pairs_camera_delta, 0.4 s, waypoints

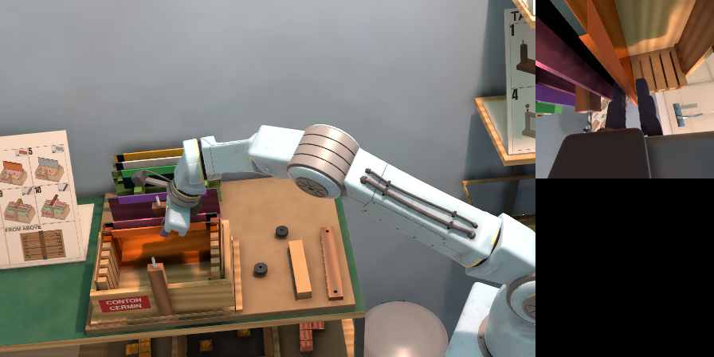R -212 97 1521, -44 69 57, 6 66 -75, 13. Base. Camera 1218, -7 -75 -66

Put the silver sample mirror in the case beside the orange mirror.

position x=+10 y=-62 z=+18 rotation rx=+0.9 ry=-2.8 rz=+3.1 | base forward=+0 left=+0 turn_left=+0.0
